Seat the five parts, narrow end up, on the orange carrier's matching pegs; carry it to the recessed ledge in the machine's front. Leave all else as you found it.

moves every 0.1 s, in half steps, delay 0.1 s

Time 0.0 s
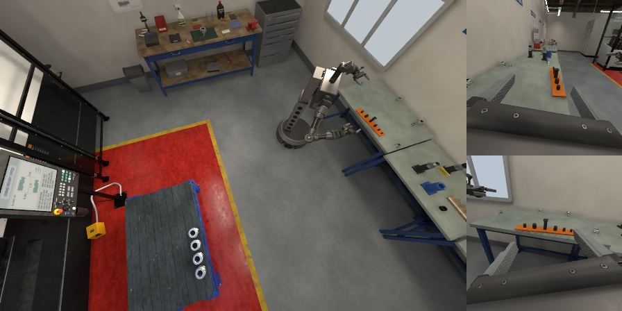C566 R822856485587507548548472417110e702873460 L890845635540507409409518462110e827884723

hold
R500498500 L500498500
R500492500e500492500 L500492500e500492500
R500482500e500482500 L500482500e500482500
R500474500e500474500 L500474500e499474499
R500468500e500468500 L500468500e499468499
R500460500e500460500 L500460500e500460500
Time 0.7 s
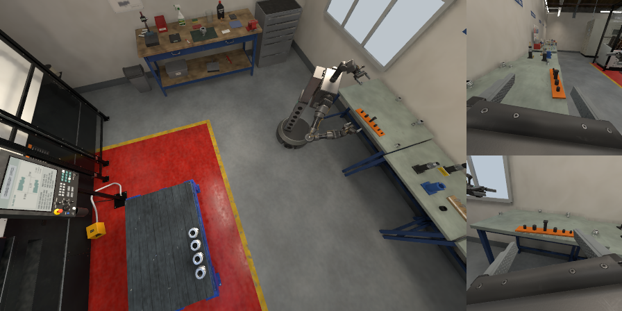C566 R822852485587507548548471417110e703870460 L890841635540507409409518462110e827881723

R500454500e500456497 L500454500e501454501
R500448500e502452496 L499446501e505450503
R500448500e500452497 L499448501e505452503
R500454500e500458500 L500456500e501456501
R500460500e499460501 L500460500e500460500
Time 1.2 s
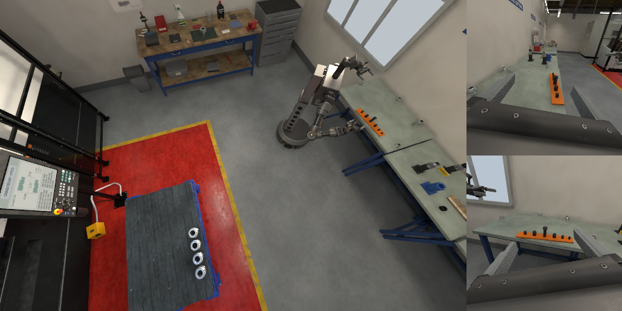C566 R823840485587507548548472417110e703857459 L890828635540507409409518462110e828868723

R500460500e500460500 L500460500e500460500
R500462500e500462500 L500462500e499462499
R500458500e500460500 L500460500e500460500
R500460500e499460501 L500460500e500460500
R500462500e499462501 L500462500e499462499
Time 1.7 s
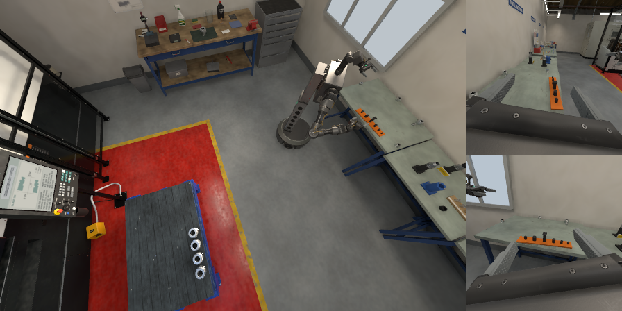C566 R823827485587507548548471417110e703844459 L890816635540507409409518462110e828855723

R500460500e500460500 L500458500e500460500
R500458500e500460500 L500458500e500458500
R500460500e499460501 L500460500e497460500
R500458500e499458501 L500460500e499460499
R500456500e500456500 L500456500e500456500
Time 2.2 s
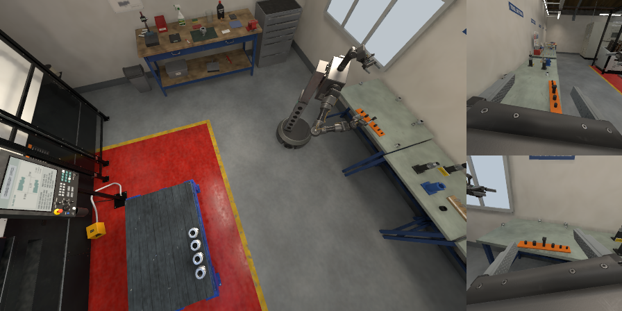C566 R823818485587507548548471417110e703835459 L890806635540507409409518462110e828846723

R500454500e500456500 L500454500e501454501
R500460500e499458501 L499458499e500458500
R499458501e499458501 L499458499e499460499
R499456501e500456500 L500456500e500456500
R500456500e500456500 L499456501e500456500
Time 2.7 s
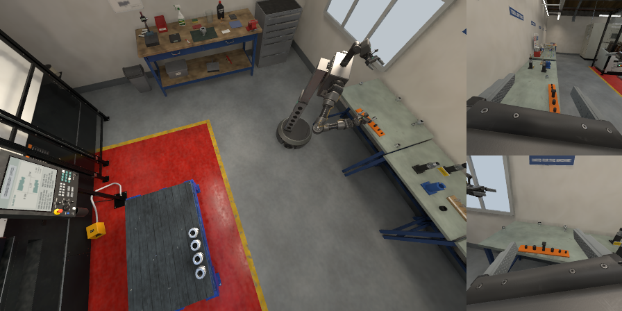C566 R822806485587507548548472417110e703824459 L890794634540507409409518462110e828834723

R500456500e500456500 L499456501e500458500
R500456500e500458500 L500458500e500458500
R500458500e500460500 L500460500e500458500
R500460500e500460500 L500460500e500460500
R500460500e500460500 L500460500e500460500
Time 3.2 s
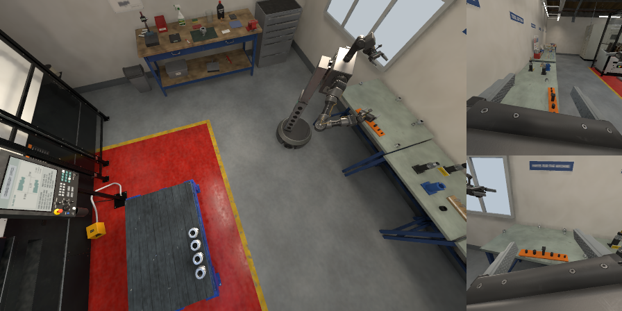C566 R822794485587507548548472417110e703812459 L890783635540507409409518462110e828823723

R500462500e499460501 L500460500e500460500
R500464500e499462501 L500464500e497462500
R499470499e498466504 L500470500e495468497
R499478499e498472504 L500478500e493476495
R500486500e500482503 L500486500e497484497
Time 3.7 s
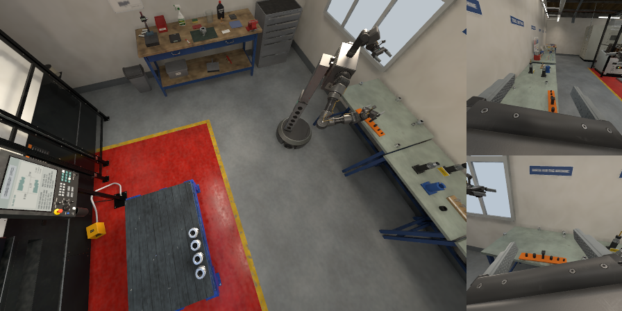C566 R822784485587507548548471417110e702802460 L890773635540507409409518462110e827813723

L500494500
hold
hold
hold
hold
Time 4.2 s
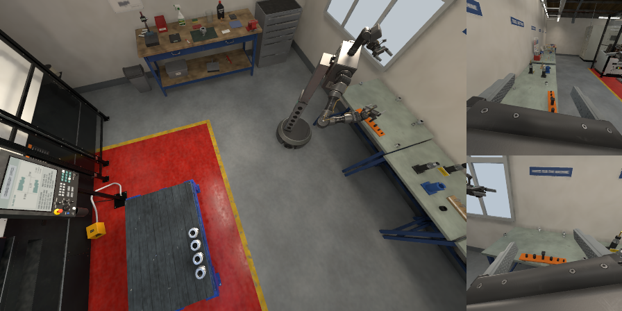C566 R822783485587507548548472417110e702799460 L890771635540507409409518462110e827811723

B503500497
R500498500 L500498500 B512500489
B525499477
B538499465
R510506491 L513504488 B548498457
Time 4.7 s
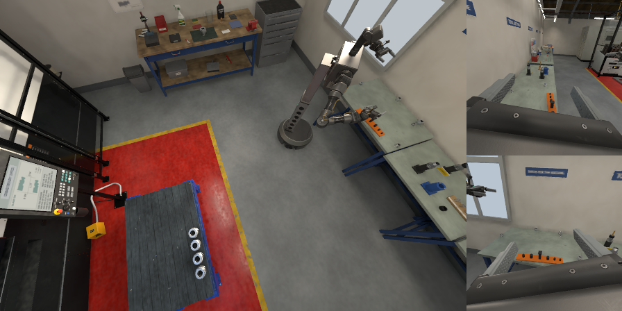C566 R822781480590507543543471415110e702799459 L897770625535506407408518466110e836811717

B555498450
B560497445
R496498498 B562497444
B559497446
B555497450
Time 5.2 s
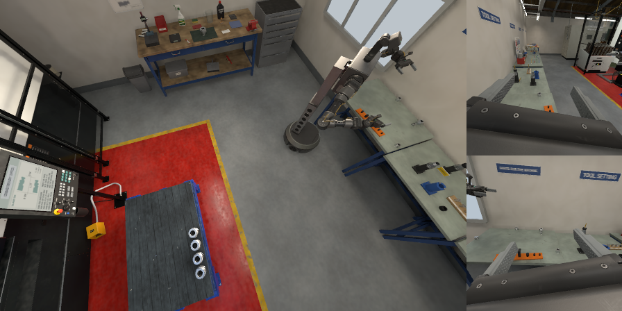C566 R825782451597507525526471408110e702799456 L927771578516507402403518485110e883811684

B547498457
B537499468
B524499479
B512499489
R495496510 L492496512 B508500501
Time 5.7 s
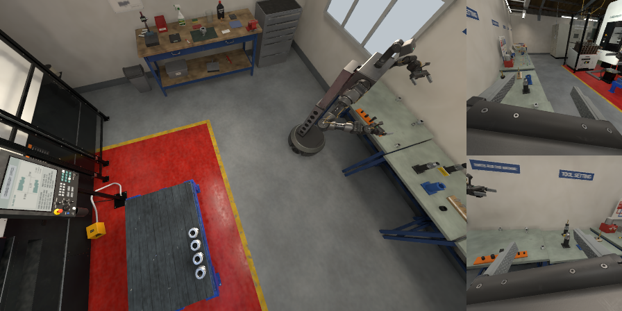C566 R823783431599507512514472405110e701799454 L941771545503507400402518498110e914810652

B516500510
B529500518
L513506488 B541501526
R516508485 L516508485 B551501533
B558502536
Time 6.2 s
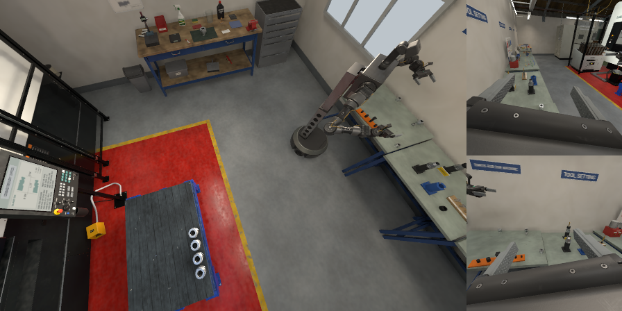C566 R840782424598507518519471406110e715799441 L951770545509507401402518492110e919811648

B560502538
R498496507 B561502538
B558502535
B552501532
B544501526
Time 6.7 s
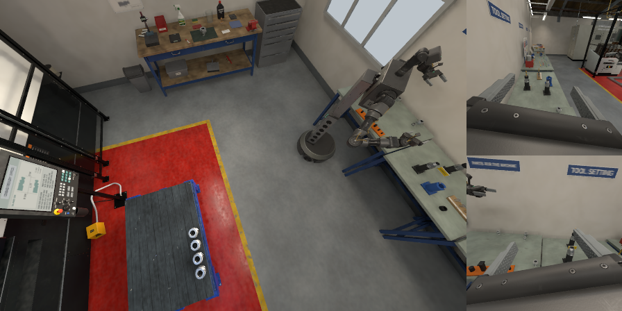C566 R885782410595507532532472410110e758799409 L977771544523507403404518479110e930811643

R496498501 B532501519
B519500512
R487494506 L490494506
hold
hold
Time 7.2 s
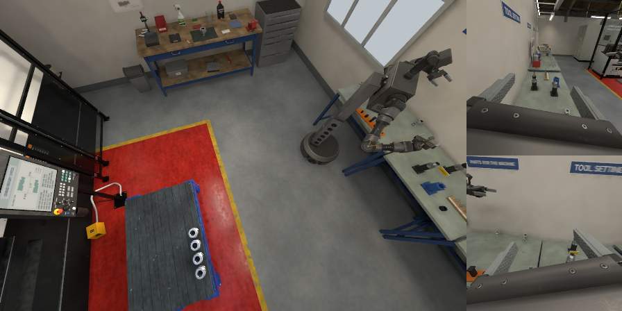C566 R901782405593507536537472412110e778799396 L987771545528507404405518474110e936811640

hold
hold
hold
hold
R497498503
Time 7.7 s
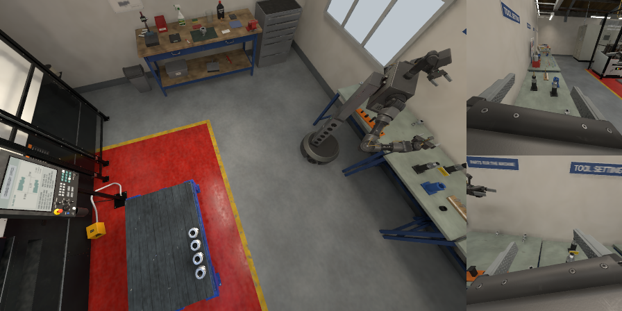C566 R900782405593507536537472411110e778799396 L987771544527507404405518474110e936810640

hold
hold
hold
hold
L503502497500500503500
